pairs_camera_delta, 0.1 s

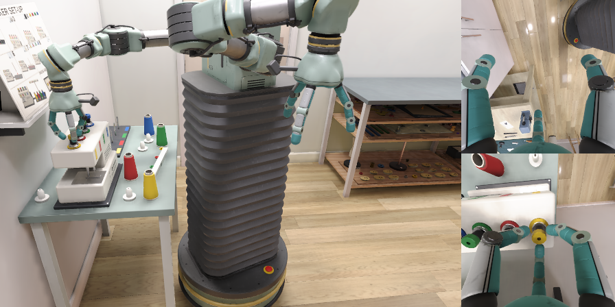R -510 -59 1049, -4 89 46, -46 40 -80, 34, tips 0 -25 146, 22 12 146, -22 13 146. L 169 -61 686, -3 89 46, -46 -42 78, 142, tips 0 82 147, 71 -41 147, -71 -41 147. Base. Camera 698, 3 -89 -46

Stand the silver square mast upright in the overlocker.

R: position x=+0 y=-8 z=-4 thumb thumb_x=+0 thumb_y=+0 thumb_z=+0 index index_x=+1 index_y=+0 index_z=+0 middle middle_x=+0 middle_y=+0 middle_z=+1 | L: rotation rx=+0.0 ry=+0.0 rz=-0.1 | base forward=+0 left=+0 turn_left=+0.0
